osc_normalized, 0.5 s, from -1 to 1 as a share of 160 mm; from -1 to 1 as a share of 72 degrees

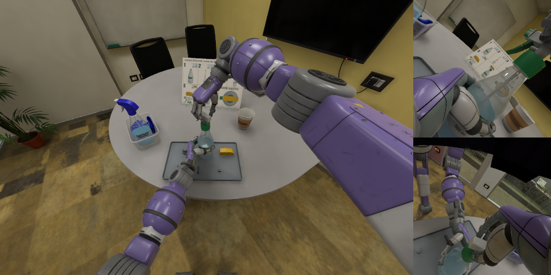R 572 2 252, 0 0 -100, -52 85 0, 26, tips 15 26 125, 24 67 126, 6 67 126, -10 40 66. L 577 -6 84, 55 -82 -14, -83 -56 0, 63, tips 16 -11 124, 20 -91 127, 4 -87 125, -13 -89 122. Base. Head 0 48. Camera 154 0 590, 67 0 -74, 0 -100 0

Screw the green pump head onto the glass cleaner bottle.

[0.001, -0.003, -0.007, 0.000, 0.000, 0.000, 0.98, 0.003, 0.014, 0.001, 0.000, -0.058, 0.001, 0.000, -0.012, 0.001, 0.000, 0.000, 0.000, 0.000, 0.000, 0.000, 0.000, 0.000, 0.000, 0.00, -0.012, 0.006, -0.001, 0.000, 0.000, 0.000, 0.000, 0.000, 0.000, 0.000, 0.000, 0.000, 0.000, 0.000, 0.000, 0.000, 0.000]
